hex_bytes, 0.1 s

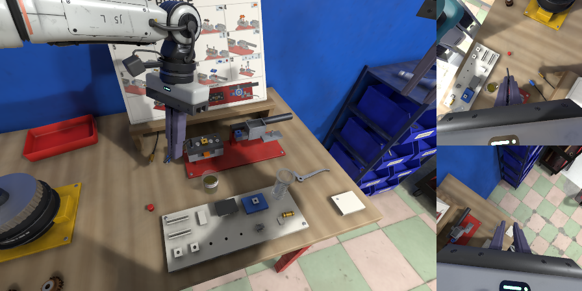R 346 195 303, 18 97 19, 70 0 -71, 22. L -101 363 309, -13 95 -28, -81 6 58, 4. Base. Head 0 48. Camera 483, 0 74 67, 100 0 0

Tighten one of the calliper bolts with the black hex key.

800800800800800800D3B7FC7ED80C7FA811778FFF800800800800800
